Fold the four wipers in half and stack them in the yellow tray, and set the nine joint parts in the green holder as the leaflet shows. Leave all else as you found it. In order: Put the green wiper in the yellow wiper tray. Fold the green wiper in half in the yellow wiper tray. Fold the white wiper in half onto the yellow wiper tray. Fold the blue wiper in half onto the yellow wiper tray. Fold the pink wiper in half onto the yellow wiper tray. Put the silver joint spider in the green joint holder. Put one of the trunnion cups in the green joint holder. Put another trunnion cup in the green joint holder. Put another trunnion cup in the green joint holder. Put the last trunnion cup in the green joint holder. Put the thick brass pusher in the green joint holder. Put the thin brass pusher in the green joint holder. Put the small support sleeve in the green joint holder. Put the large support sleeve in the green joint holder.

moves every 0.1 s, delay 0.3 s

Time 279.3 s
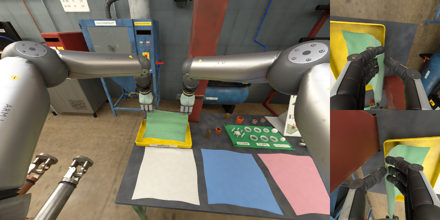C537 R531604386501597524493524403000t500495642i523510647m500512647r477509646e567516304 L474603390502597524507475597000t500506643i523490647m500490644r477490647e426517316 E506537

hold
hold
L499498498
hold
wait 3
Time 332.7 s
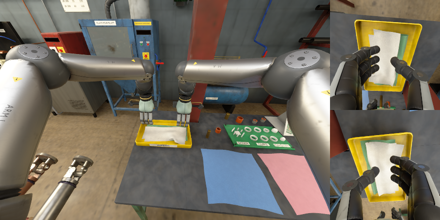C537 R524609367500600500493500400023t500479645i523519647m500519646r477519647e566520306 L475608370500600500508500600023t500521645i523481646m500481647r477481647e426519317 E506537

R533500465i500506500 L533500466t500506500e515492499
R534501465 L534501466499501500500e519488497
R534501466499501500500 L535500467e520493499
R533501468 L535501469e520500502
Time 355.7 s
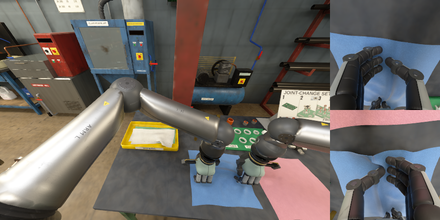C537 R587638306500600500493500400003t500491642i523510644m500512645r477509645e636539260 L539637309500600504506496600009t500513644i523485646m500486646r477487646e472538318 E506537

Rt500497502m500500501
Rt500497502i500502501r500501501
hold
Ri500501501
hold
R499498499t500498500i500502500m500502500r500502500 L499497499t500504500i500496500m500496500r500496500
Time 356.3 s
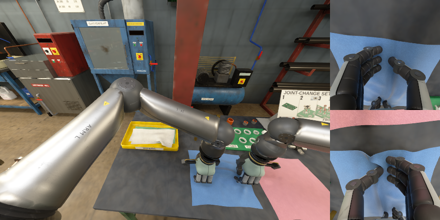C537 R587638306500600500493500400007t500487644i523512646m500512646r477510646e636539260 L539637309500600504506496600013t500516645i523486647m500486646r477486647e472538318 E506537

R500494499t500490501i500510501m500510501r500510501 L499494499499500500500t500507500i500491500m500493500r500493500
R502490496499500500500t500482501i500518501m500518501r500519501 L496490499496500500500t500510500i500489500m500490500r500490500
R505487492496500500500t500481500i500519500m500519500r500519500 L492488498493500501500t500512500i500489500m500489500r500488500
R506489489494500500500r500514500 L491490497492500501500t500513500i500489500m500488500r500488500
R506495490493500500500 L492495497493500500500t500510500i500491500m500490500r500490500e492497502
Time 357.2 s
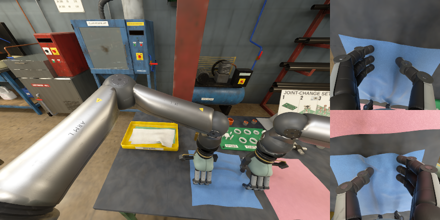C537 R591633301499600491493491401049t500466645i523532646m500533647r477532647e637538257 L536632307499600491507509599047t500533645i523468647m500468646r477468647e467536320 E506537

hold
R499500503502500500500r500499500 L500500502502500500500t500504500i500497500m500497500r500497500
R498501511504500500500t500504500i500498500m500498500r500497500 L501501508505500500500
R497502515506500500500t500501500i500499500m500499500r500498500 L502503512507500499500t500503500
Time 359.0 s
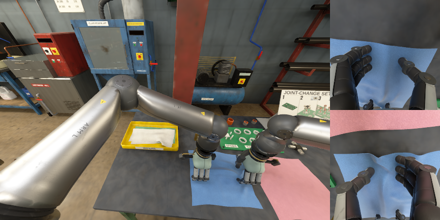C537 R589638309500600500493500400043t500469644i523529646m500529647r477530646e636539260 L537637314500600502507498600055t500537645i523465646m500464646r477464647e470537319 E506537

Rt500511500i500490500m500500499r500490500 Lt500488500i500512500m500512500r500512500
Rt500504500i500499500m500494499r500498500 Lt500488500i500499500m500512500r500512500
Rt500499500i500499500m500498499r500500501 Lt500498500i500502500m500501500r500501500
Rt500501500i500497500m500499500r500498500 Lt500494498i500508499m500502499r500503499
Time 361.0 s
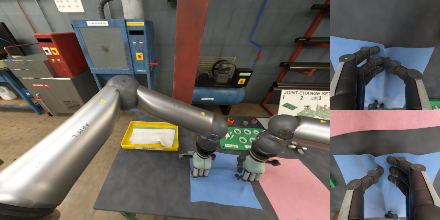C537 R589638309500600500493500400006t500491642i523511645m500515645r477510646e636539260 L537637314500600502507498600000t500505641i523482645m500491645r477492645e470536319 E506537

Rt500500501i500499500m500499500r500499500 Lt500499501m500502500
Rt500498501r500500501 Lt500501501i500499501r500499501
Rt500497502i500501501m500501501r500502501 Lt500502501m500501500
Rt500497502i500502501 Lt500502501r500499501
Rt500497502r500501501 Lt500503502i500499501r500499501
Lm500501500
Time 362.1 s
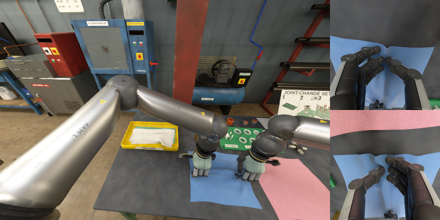C537 R589638309500600500493500400005t500491644i523510646m500514646r477509646e636539260 L537637314500600502507498600000t500508644i523482646m500491646r477492646e470536319 E506537

R507490495496500500500t500476500i500521500m500518500r500517500 L498490496494500500500t500524500i500487500m500478500r500482500
R510495493495500500500t500480500i500518500m500515500r500518500 L498495496494500500500t500521500i500489500r500482500
R511500493495500500500r500513500 L498500496494500500500m500488500r500487500
R507504495497500500500r500508500 L498504496496500500500r500492500
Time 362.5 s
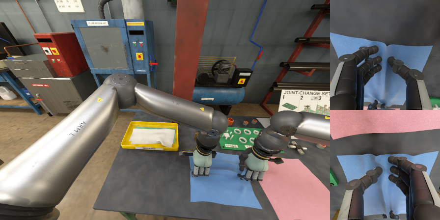C537 R592634308500600495493495400028t500478645i523522647m500524647r477520647e637538259 L537633313500600496507504600025t500521645i523474647m500479647r477480647e468535319 E506537

R503506496t500497500 L498506497
R500506497 L499506498m500499500
R499505498 L499505498
R499504499 L499504499
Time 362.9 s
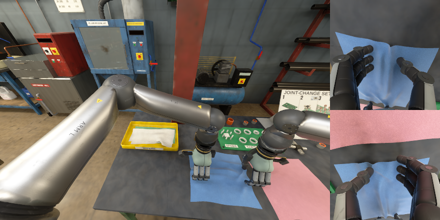C537 R595635305499600491493491401049t500466645i523532647m500533647r477532647e637539258 L536634312500599490507510599050t500534645i523468647m500467647r477468647e467537320 E506537

R499502499 L499503499
R499501497 L499501497
R499501494 L498500494
R498501490 L498500491
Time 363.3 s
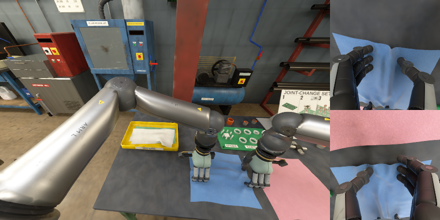C537 R595637305500600491493491401049t500466645i523533647m500533647r477533647e637540258 L536636311500600490507510599050t500535645i523467647m500467647r477467647e468538320 E506537

R498501488 L498500490t500499500
R498501487 L498500489t500498500
R499501487t500504500 L499500489
R499501488t500505500 L499500490t500497500
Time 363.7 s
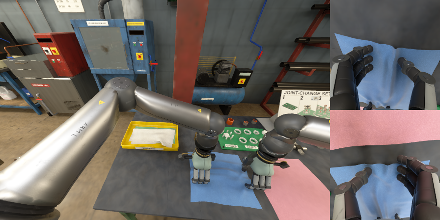C537 R595637303500600492493492401053t500462645i523533647m500533647r477533647e638541255 L536636309500600491507509599052t500536645i523467647m500467647r477467647e468538320 E506537

R499501490 L499500491
R499501493498500500500t500506500 Lt500496500
hold
Rt500506500
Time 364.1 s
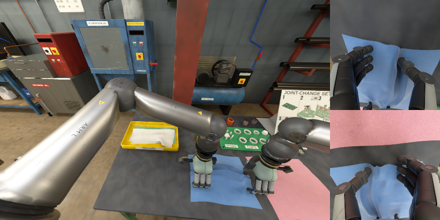C537 R595637299500600492493492401053t500463645i523533647m500533647r477533647e639542253 L536636305500600491507509599052t500536645i523467647m500467647r477467647e468539320 E506537

Rt500506499
R499501497t500503500i500498500m500498500r500497500 Lt500496500i500502500m500502500r500502500
R499501498499500500500t500501500i500495500m500494500r500494500 L499500499t500494500i500505500m500506500r500505500
R499500500500500500500t500499500i500491500m500491500r500491500 L499500500500500500500t500491500i500509500m500509500r500509500
R499501501501500500500i500489500m500489500r500489500 L499500502502500500500t500489500i500511500m500511500r500511500
R499501502502500500500t500499500i500488500m500489500r500488500 L499501502503500500500t500487500i500512500m500512500r500512500
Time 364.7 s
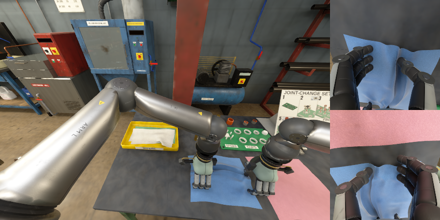C537 R595637299500600491493491401050t500465645i523532647m500533647r477532647e639542253 L536636305500600491507509599050t500535645i523468647m500467647r477467647e468539320 E506537

R499501502503500500500t500501500i500496500m500496500r500499499 L499501502503500500500t500487500i500511500m500508500r500511500
R499501503504500500500t500506499m500499499r500499499 L500500502503500500500t500494500i500506500m500506500r500506500
R499501503504500499500t500500501i500499500m500498500r500497500 L500501502504500499500t500493500i500504500m500505500r500504500
R499501503504500499500t500502501i500495500m500495500 L499501502505500499500t500494498i500503499m500504499r500503499
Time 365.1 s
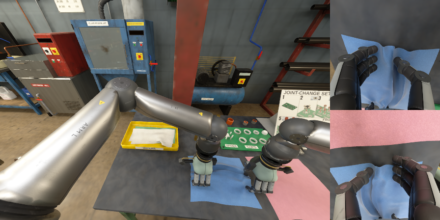C537 R595637300499600494493494400037t500466645i523520647m500520647r477520647e640543252 L536637306500600494507506600027t500524646i523480647m500480647r477480647e468538320 E506537

R499500503503500500500t500504501r500495500 L499500502504500500500t500490496i500506498m500506498r500506498
R500500504502500500500t500507501m500495500r500495500 L500500502503500500500t500490496i500507498m500507498r500506498
R500501504t500511500i500498500 L500500503t500494498i500504499m500504499r500504499
R500501504m500498500r500499500e498497505 L499500504t500499500i500501500r500501500
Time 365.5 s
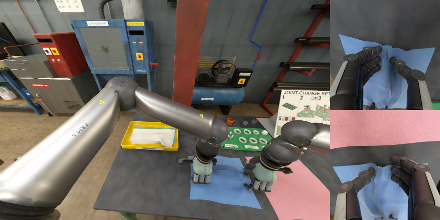C537 R595638301500600499493499400031t500470644i523519647m500519647r477519647e640543251 L536637308500600499507501600015t500517645i523485647m500485647r477485647e469538320 E506537

R500501504t500505498i500496499m500493498r500496499e499496503 L499500504t500502501
R500501504t500508497i500492498m500488497r500493498 L499500503t500503502i500499501m500499501
Rt500510495i500490497m500486496r500491497 Lr500499501
Rt500509497i500493498 Lt500503502i500499501
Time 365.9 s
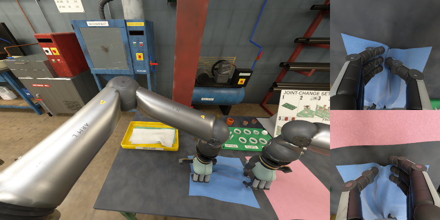C537 R595638302500600500493500400023t500478645i523515647m500519648r477515647e640543251 L536637309500600502507498600003t500510642i523490645m500490645r477490645e470538320 E506537

Ri500495499m500494499r500495499 Lt500502501
Rt500502500
Rt500500501i500499501m500498501r500499501 Li500501500r500501500
Rt500498501m500499500r500500501
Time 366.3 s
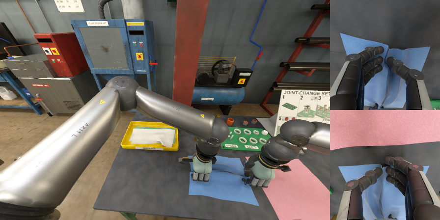C537 R595638303500600500493500400002t500488641i523506644m500507644r477507644e640542252 L536637310500600502507498600007t500513644i523489646m500489646r477488646e469537319 E506537

Rt500497502i500501501m500500501r500501501 Lt500491498i500503500m500508497r500504500
Rt500497502i500501501 Lt500489496
Rt500497502r500501501
Lt500491496m500507497
Rt500498501
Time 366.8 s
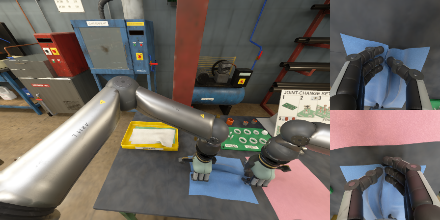C537 R595638303500600501493501400003t500486643i523505645m500507646r477506645e640542252 L536637310500600502507498600003t500511644i523489646m500491646r477490647e469537319 E506537

R499500500 Li500502500
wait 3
Ri500500501
Rt500498501
hold
hold
Rt500509498i500504500m500496498r500501501
hold
Rt500509498
Rt500510497i500501500
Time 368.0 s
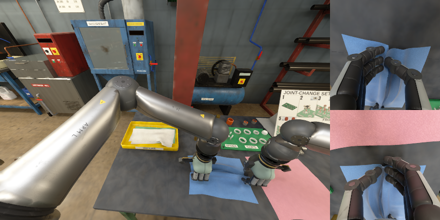C537 R595638304500600501493501400003t500485644i523506647m500506646r477507646e640542252 L536637310500600502507498600000t500508643i523490647m500490646r477491647e469537320 E506537

Ri500499500m500495497r500501500
Rt500510496
hold
Ri500499500
Ri500498500
Ri500497500
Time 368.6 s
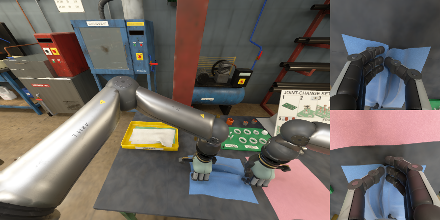C537 R595638304500600500493501400000t500492643i523509647m500509646r477507646e640542252 L536637310500600502507498600000t500508643i523490647m500490646r477491647e469537320 E506537

hold
Ri500497500
Rt500507497i500497500
hold
R499500500i500498499 L499500500
R499497501 L499497500
R499494501 L499494500499500500500
R499489500 L499489499
R498485499 L499485498499500500500
R498480500 L499480498499501500500e498486497
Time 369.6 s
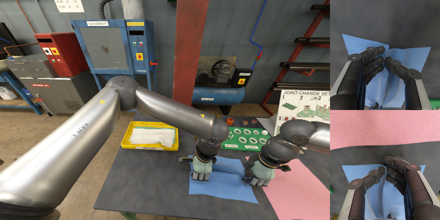C537 R595637304500600500493500400000t500492643i523506646m500510646r477508646e640542252 L536636310500600502507498600000t500508643i523491647m500490646r477491647e469537319 E506537

R499477501500501500500 L499478499e499481495
R500484500 L499484500e499485496
Le501494498
hold
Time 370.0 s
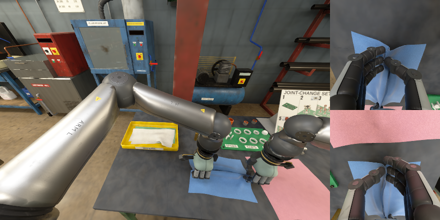C537 R595630304500600501493501400000t500492643i523506646m500510646r477508646e640540250 L536629309500600500507500600000t500507643i523492647m500490646r477492646e468531318 E506537

hold
hold
hold
hold
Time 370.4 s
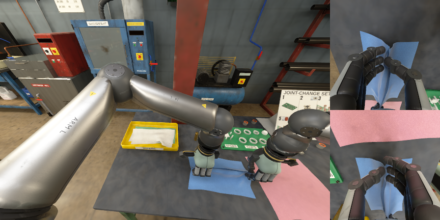C537 R595628304500600501492501400000t500492643i523506646m500510646r477508646e640539250 L536627310500600500507500600000t500507643i523492647m500490646r477492646e468529318 E506537

hold
hold
hold
hold
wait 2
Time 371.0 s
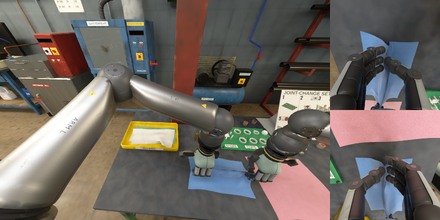C537 R595628304500600500492500400000t500492643i523506646m500510646r477508646e640539250 L536627310500600500507500600000t500507643i523492647m500490646r477492646e468529318 E506537

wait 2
R498491500 L499491499
R498482500 L499482499
R498473500 L498474499e496481494
R497468501e495480499 L497469500e495472490
R494466502e492472500 L495466501e492472490
R491465502e491471502 L491466502e488478493
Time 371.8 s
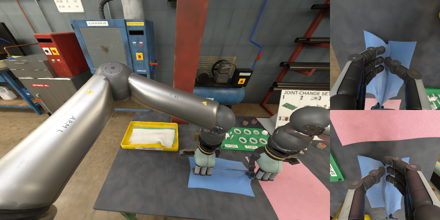C537 R595624304500600501492501400000t500492643i523506646m500510646r477508646e639538249 L536623309500600500507500600000t500507643i523492647m500490646r477492646e467527317 E506537

R485467503499500500500e489473506 L484467503e482478493
R478469504e486470509 L478470504e478472490
R474476504e483470512 L474477505e475477492
R473485504e484477514 L473485505e475488497
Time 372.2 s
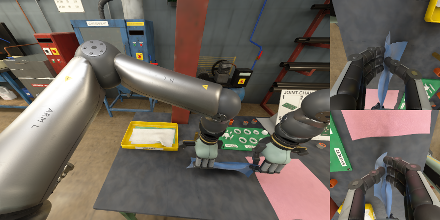C537 R593610306500600501492501400000t500492643i523506646m500510646r477508646e637528249 L534609310500600500507500600000t500507643i523492647m500490646r477492646e463516314 E506537

R472493505e485485517 L473492505e475495500
R471496506e485487519 L471496505
R468497505e483487521 L468497505
R466497505e482488522 L466497505
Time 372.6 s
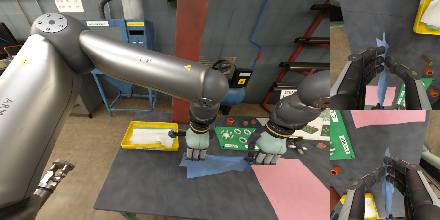C537 R583600308501600500492500400000t500492643i523506646m500510646r477508646e631516254 L524599312500600500507500600000t500507643i523492647m500490646r477492646e452507311 E506537

R465497505e480489523 L465498505
R463497506e477489523 L463498505
R463498505 L463498505
R463499505 L462498505
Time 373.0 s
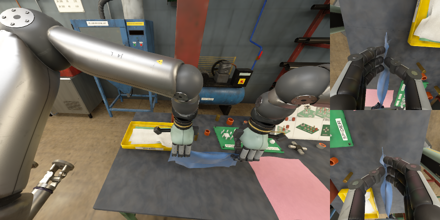C537 R568599311500600500492500400000t500492643i523506646m500510646r477508646e621509265 L509598315500600500507500600000t500507643i523492647m500490646r477492646e435505311 E506537

R463499505 L462499506
R463499505 L463499506
R463499505e472493521 L463499505e469498488
R464499504e471493519 L464499504e472492482
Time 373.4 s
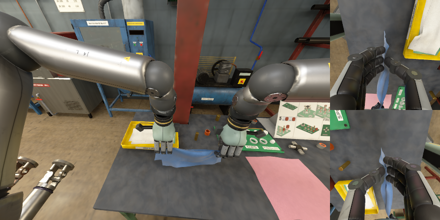C537 R552598314501600500492500400000t500492643i523506646m500510646r477508646e610505275 L493597318500600499507500600000t500507643i523492647m500490646r477492646e420506308 E506537

R466499504 L465499504e474494483
R466499504 L465499504501500501500
R466499504 L466500505
R466500504 L465500505
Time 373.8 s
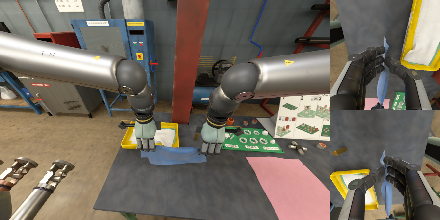C537 R539598316500600500492500400000t500492643i523506646m500510646r477508646e601503281 L480598320500600499507501600000t500507643i523492647m500490646r477492646e410505303 E506537

R467500504 L466500504
R467500503 L466499503
R469500503 L469500503e479506486
R473500502 L473500503e483505488
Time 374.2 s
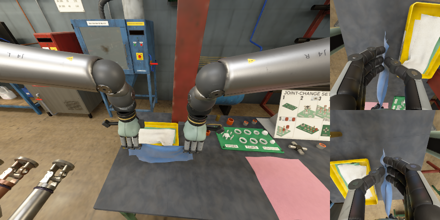C537 R522599319500600500492500400000t500492643i523506646m500510646r477508646e585502290 L463598322500600500507500600000t500507643i523492647m500490646r477492646e394508296 E506537

R479500501 L479499502e488503490
R487500501 L486499501500500501500e494499492
R494500500 L494499500e498498496
hold
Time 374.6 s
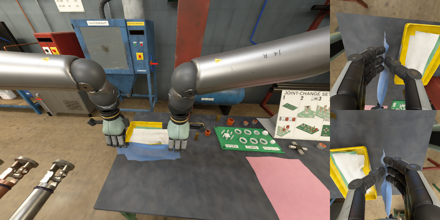C537 R510599320501600500492500400000t500492643i523506646m500510646r477508646e577502294 L451598324501600500508500600000t500507643i523492647m500490646r477492646e387510291 E506537

R501499499
hold
hold
hold
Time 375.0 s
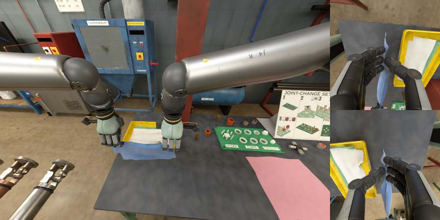C537 R506599321500600500492500400000t500492643i523506646m500510646r477508646e573502295 L447598325500600500508500600000t500507643i523492647m500490646r477492646e385510288 E506537

R502499499 L502499499
R503499499
L502499499
hold
